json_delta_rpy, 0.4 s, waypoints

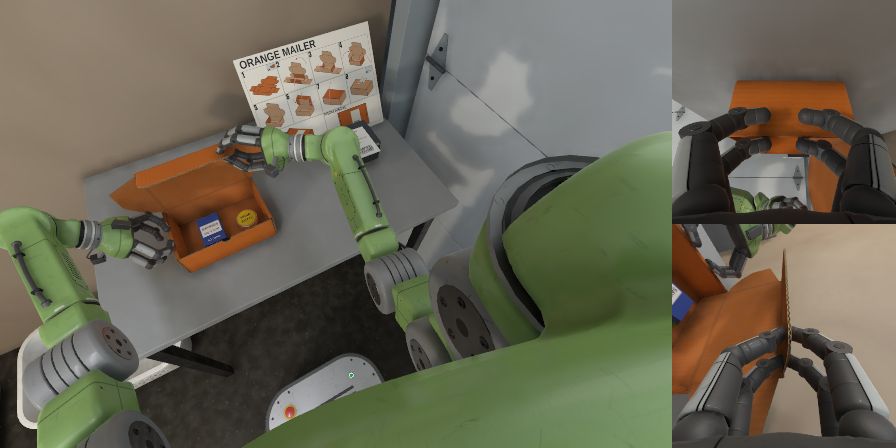R 637 -45 1039, 52 85 -9, 18 -1 98, 0, tips 19 -3 145, 18 9 146, -18 6 145, -18 -6 146. L 590 170 871, 1 -64 -77, 100 0 1, 26, tips 18 21 131, 18 -21 130, -18 -21 131, -18 21 131. Base. Camera 89 -32 1543, 45 -24 -86, -47 -88 0

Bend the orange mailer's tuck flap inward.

{"right": {"position": {"x": 1.9, "y": -0.3, "z": -15.0}, "rotation": {"roll": -0.2, "pitch": -18.0, "yaw": -0.2}, "thumb": {"thumb_x": -0.4, "thumb_y": 23.1, "thumb_z": -15.4}, "index": {"index_x": 0.0, "index_y": -37.0, "index_z": -27.0}, "middle": {"middle_x": 0.0, "middle_y": -34.6, "middle_z": -24.4}, "ring": {"ring_x": 0.0, "ring_y": 37.0, "ring_z": -27.0}}, "left": {"position": {"x": -1.7, "y": -1.2, "z": -7.8}, "rotation": {"roll": 0.0, "pitch": 0.6, "yaw": -0.5}, "thumb": {"thumb_x": 0.1, "thumb_y": -0.1, "thumb_z": -0.5}, "index": {"index_x": 0.0, "index_y": -0.7, "index_z": -0.3}, "middle": {"middle_x": 0.0, "middle_y": -3.1, "middle_z": 3.9}, "ring": {"ring_x": 0.0, "ring_y": 3.9, "ring_z": 3.0}}, "base": {"forward": -0.2, "left": 0.1, "turn_left": 0.0}}
